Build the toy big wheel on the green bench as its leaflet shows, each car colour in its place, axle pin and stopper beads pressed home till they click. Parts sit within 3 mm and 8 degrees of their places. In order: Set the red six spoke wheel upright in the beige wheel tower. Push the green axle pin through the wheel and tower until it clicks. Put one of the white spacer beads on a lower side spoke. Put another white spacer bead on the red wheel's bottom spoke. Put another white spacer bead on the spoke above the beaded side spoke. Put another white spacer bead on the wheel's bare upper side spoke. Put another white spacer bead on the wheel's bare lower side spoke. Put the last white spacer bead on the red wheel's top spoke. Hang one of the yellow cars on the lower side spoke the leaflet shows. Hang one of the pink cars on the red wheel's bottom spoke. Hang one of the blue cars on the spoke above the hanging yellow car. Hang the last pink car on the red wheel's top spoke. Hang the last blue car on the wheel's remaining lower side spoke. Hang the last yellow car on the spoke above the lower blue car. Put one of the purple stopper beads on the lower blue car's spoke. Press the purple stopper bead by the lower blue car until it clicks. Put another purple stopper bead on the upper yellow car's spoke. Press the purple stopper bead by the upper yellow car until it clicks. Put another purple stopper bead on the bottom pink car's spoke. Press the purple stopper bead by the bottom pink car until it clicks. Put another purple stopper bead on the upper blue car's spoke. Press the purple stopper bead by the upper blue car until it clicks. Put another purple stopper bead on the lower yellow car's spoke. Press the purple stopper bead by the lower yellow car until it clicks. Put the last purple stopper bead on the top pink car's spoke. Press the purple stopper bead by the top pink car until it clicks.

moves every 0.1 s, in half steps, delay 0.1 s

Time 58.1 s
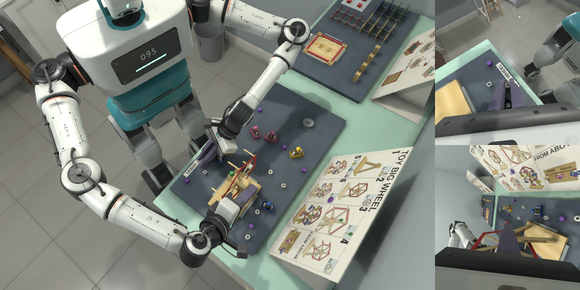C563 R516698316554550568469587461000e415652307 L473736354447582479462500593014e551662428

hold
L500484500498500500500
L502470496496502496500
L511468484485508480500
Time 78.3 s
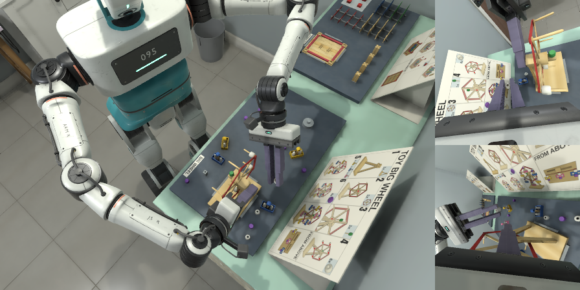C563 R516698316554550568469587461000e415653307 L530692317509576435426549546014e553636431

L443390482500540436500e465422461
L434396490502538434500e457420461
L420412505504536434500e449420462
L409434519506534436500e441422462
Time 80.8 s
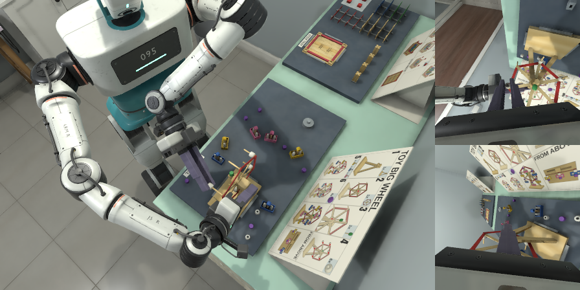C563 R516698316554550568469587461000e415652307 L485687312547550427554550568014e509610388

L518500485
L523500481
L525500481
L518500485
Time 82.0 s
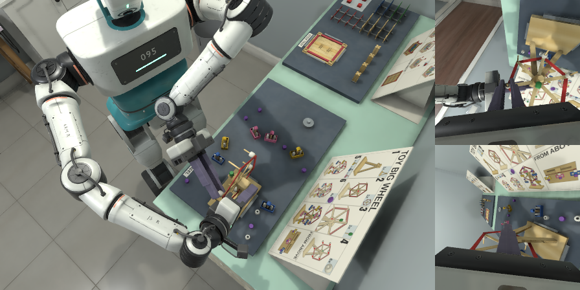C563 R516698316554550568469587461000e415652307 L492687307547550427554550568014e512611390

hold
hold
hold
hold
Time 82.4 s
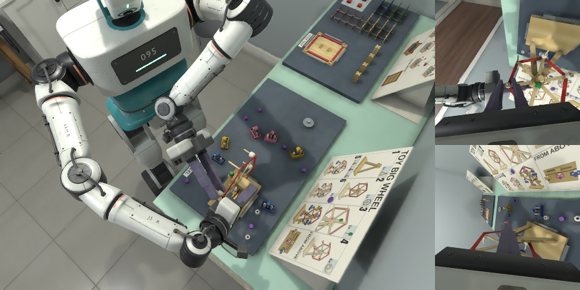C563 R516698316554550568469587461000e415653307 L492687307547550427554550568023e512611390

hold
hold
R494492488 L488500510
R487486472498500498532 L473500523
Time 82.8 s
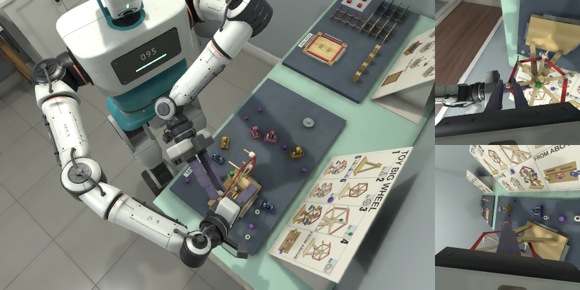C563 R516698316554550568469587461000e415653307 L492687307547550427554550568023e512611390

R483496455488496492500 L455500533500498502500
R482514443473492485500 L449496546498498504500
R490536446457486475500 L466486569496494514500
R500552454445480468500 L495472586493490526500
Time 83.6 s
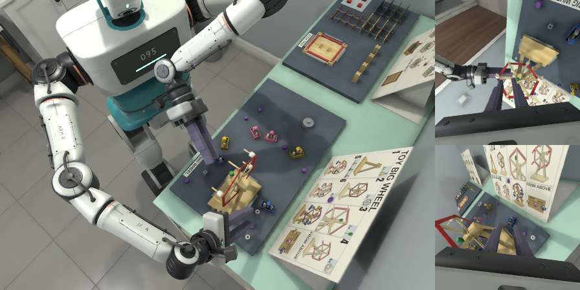C563 R513709297560564548505556417032e410653304 L490680331540557428531566569023e525606404

R503554470441472476500 L611476536492472554500e601542657
R503552472447474480500 L611478534494470556500e577552656
R503544480462480487500 L611482534496466556500e553556642
R502534488476488493500 L613486536498464556500e530556625
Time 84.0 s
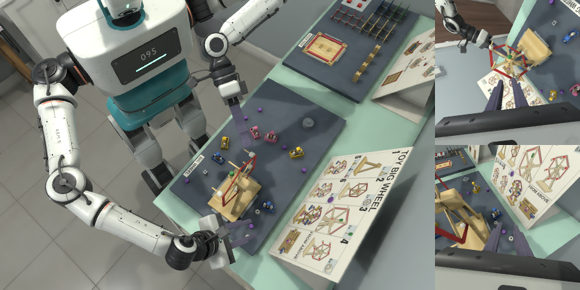C563 R514721290565570531532512406032e405657303 L515674340529567432487573567023e548614438

R500520494488496496500 L613492538500462556500e515550606
L611496538502462556500e507544584
R500500500500500500500 L609502540504462554500e502538562
L610506544506460550500e499530544
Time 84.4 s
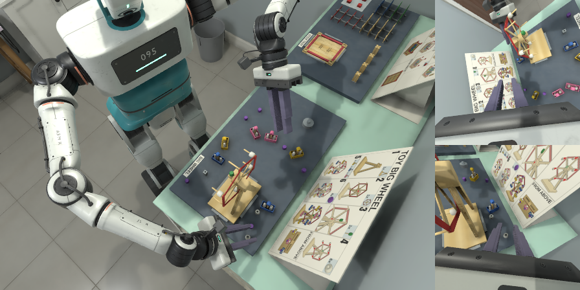C563 R514725289566571526537500407032e404659303 L539672348515577438439557555023e552625462

L610508546508460546500e499522528
R500498500 L610508546509464544500e500516512
L608506549509466540500e500508504
L606502549509468534500
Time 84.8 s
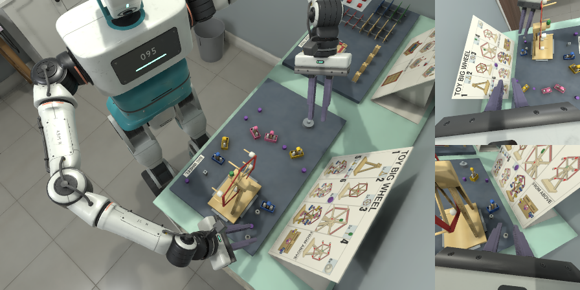C563 R514725289566571526537500407032e405659303 L564673358502583444410526535023e552631469

L598488545509474526500
L583474539509480520500
L553468524506486512500
L522468511504492504500
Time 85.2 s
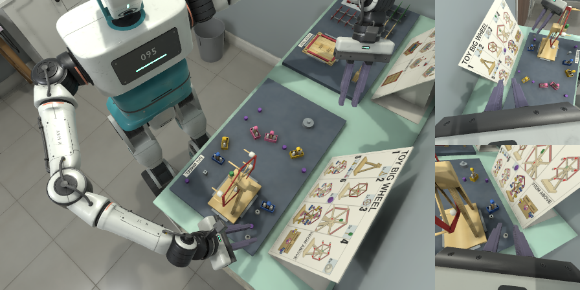C563 R514725289566571526537500407032e405659303 L583672368494586449402504519023e552631466

L506480504502496500500
L502494500
hold
hold
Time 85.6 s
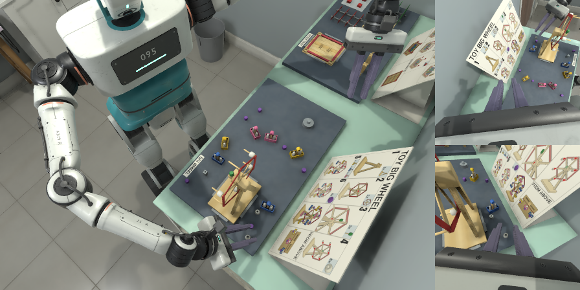C563 R514725289566571526537500407032e405659303 L588666370493587450401500513023e552629463

R500518500 L500500500
R500536500
R500542500
R500540500
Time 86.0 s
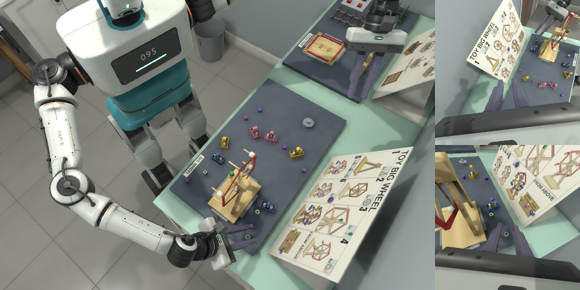C563 R514729289566571526537500407032e405661304 L588666370493587450401500513023e552629463

R500528498
R500516500
R500508500
hold
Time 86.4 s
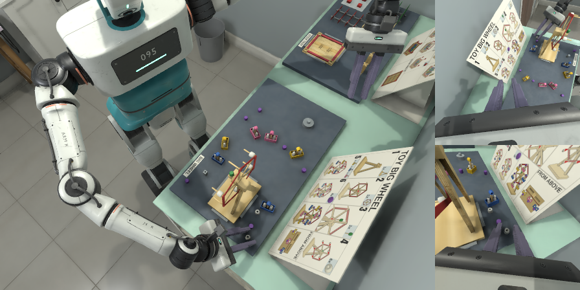C563 R514736289566571526537500407032e407665305 L588666370493587450401500513023e552629463

hold
R500500500500500500468
hold
hold
hold
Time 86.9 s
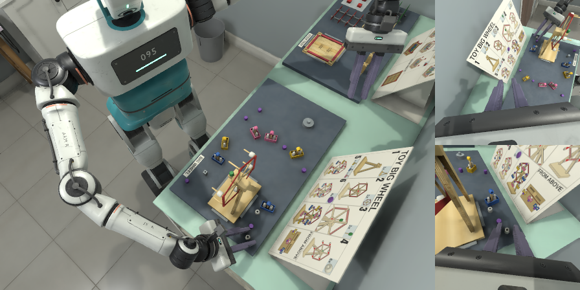C563 R514736289566571526537500407028e407666305 L588666370493587450401500513023e552629463

hold
hold
hold
hold
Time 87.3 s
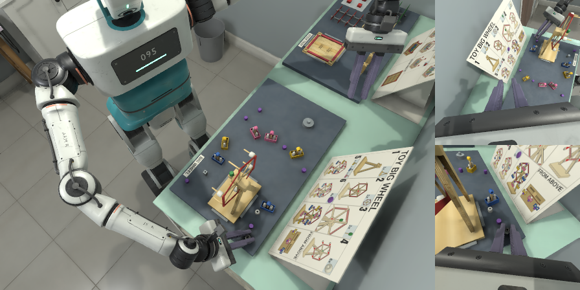C563 R514736289566571526537500407015e407666305 L588666370493587450401500513023e552629463

hold
R500480500500498500500 L481500481500496504477
R496458498496496496500 L461502457498492510500
R472432499479484483500 L442514436495488520500
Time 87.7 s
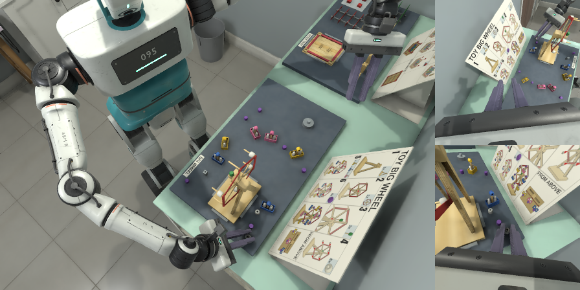C563 R514733289566571526538499408015e407665305 L586666367492586450401498511023e552629463

R446416500463470469500e389468470 L429528420493482528500e503500476
R432426508453464462500e371486482 L421536417493476534500
R426448516449462460500e372508498 L419538419493474538500
R429466526445464460500 L419540421495474544500
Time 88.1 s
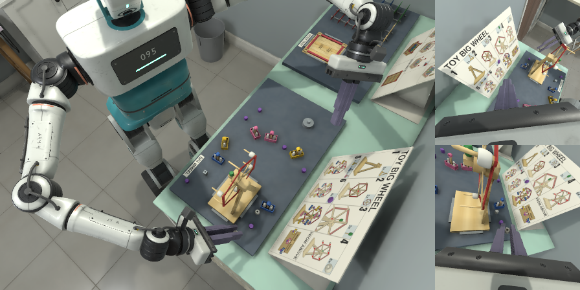C563 R502718290576561521552462423015e386659300 L570673350482581445403476496000e553629457

R435472534441468460500 L417540423496472548500
R441478546439470462500 L413538425498472550500
R446480554437474464500 L408536429500474552500
R452484564435478464500 L406538435502476550500
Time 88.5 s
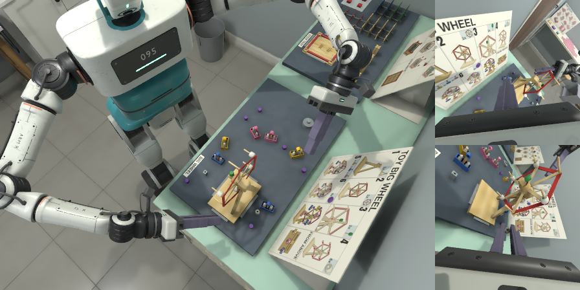C563 R488711298588546516548420464015e360664304 L551682333466571438421442478000e555633448

R460486571435480466500 L406538439504478550500
R477488579439484470500 L404540443504480546500
R496490574445488476500 L406542445503484542500e497530458
R515492540461492483500 L408540453505488536500
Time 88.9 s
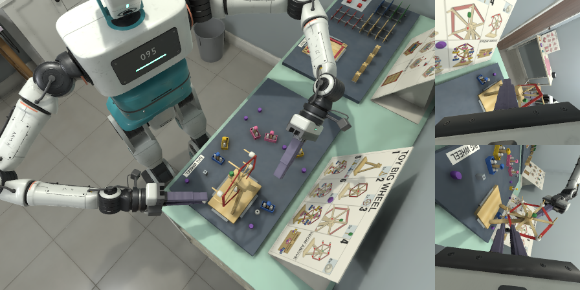C563 R481709314595529510528405512015e345670313 L530691319452557434451420466000e555640439

R526496503480496491500 L419536461505490526500
R520500493 L439528474503494516500
L462516487500498510500
R500500500500500500500 L482506497
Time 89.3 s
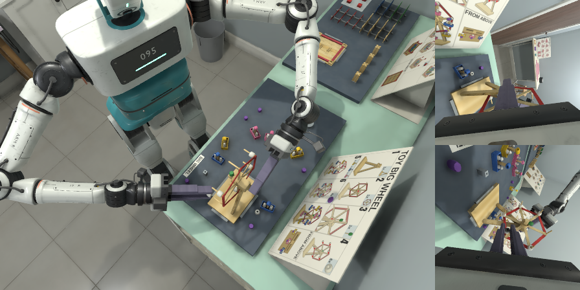C563 R485708316597525508522406527015e346674314 L514698312447551432468414461000e553646431

hold
hold
hold
R506500498500492502500e504528508
R506496494502486502500e507546516
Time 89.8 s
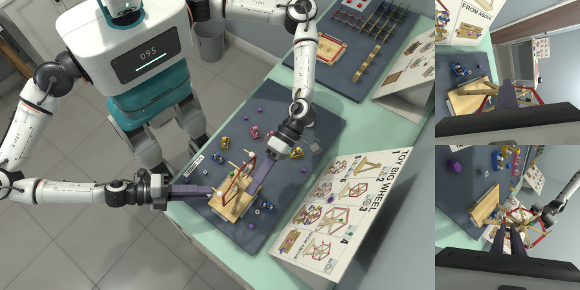C563 R485708316597524508522406527015e346674314 L512698311446550432469413461000e553647430

R504498490
R506498492500498500500
R508498496
R510500494
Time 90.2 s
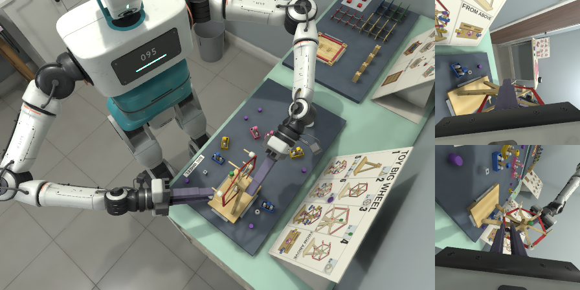C563 R486707315596525515521406527015e348681316 L512698312446550432469413461000e553647430

R514502488
R518500485
R523498481
R523500481
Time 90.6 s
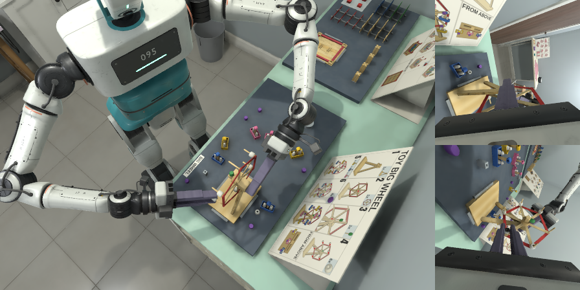C563 R488707313596525515521406527015e351682315 L512698312446550432469413461000e553647430

R518502485
R510500490 L500500500
hold
hold
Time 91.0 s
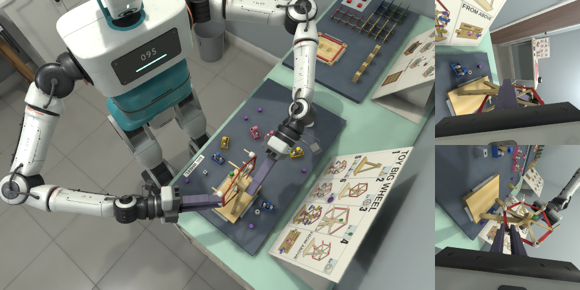C563 R493707309596525515521406527015e355683314 L513698312446550432469413461000e553647430

hold
hold
hold
hold
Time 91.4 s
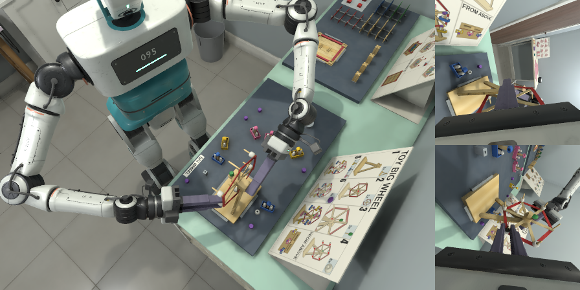C563 R493707309596525515521406527015e355683313 L513698312446550432469413461000e553647430

hold
hold
hold
hold
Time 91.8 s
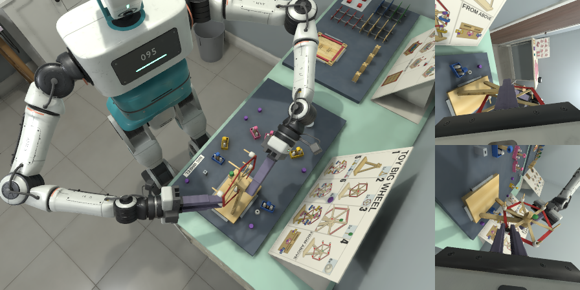C563 R493707309596525515521406527015e355683313 L513698312446550432469413461000e553647430

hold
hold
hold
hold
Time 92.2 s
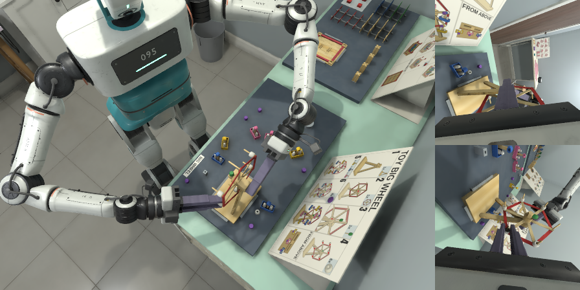C563 R493707309596525515521406527015e355683313 L513698312446550432469413461000e553647430

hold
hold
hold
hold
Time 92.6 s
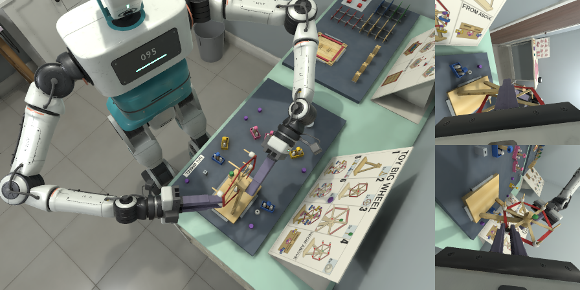C563 R493707309596525515521406527015e355683313 L513698312446550432469413461000e553647430

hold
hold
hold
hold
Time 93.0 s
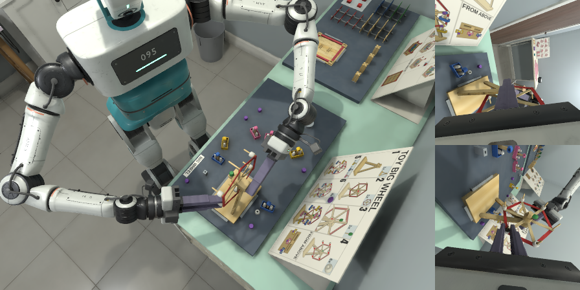C563 R493707309596525515521406527015e355683313 L513698312446550432469413461000e553647430

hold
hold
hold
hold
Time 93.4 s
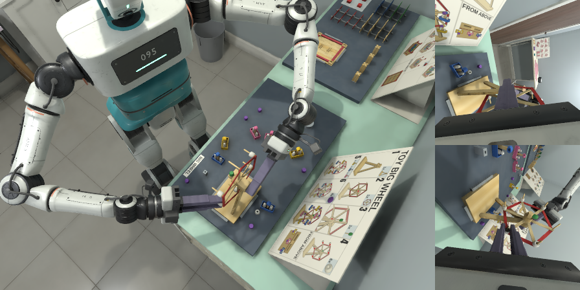C563 R493707309596525515521406527015e355683313 L513698312446550432469413461000e553647430

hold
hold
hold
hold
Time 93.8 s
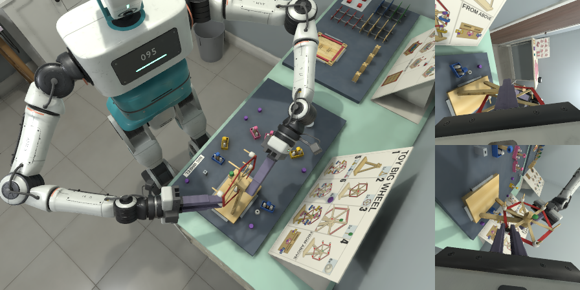C563 R493707309596525515521406527015e355683313 L513698312446550432469413461000e553647430

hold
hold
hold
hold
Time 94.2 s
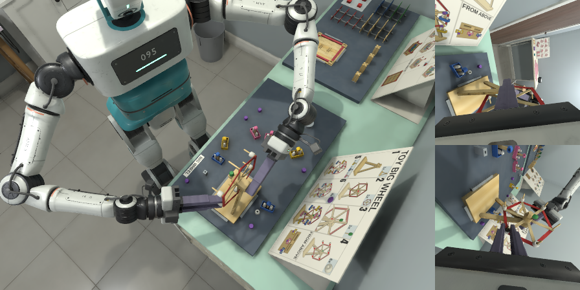C563 R493707309596525515521406527015e355683313 L513698312446550432469413461000e553647430

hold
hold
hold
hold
